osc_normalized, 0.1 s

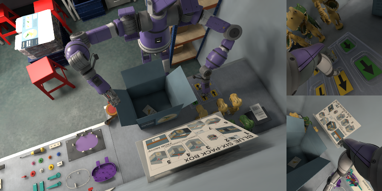R 468 -372 1315, 17 0 -99, 81 57 14, 96, tips 15 -36 106, 21 130 107, 4 130 109, -13 131 104. L 412 275 827, -14 -2 -99, -98 -13 14, 30, tips 16 -23 125, 21 -69 125, 4 -68 125, -13 -67 122. Base. Camera 808 -194 2097, -35 0 -94, 20 98 -8

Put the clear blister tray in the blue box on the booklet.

[0.000, 0.000, 0.000, 0.000, 0.000, 0.000, -1.00, 0.000, 0.000, 0.000, 0.000, 0.000, 0.000, 0.000, 0.000, 0.000, 0.000, 0.000, 0.000, -0.001, 0.000, 0.071, 0.000, 0.000, 0.000, 0.69, 0.000, 0.000, 0.000, 0.000, 0.000, 0.000, 0.000, 0.000, 0.000, 0.000, 0.000, 0.000, 0.000, 0.000, 0.000]
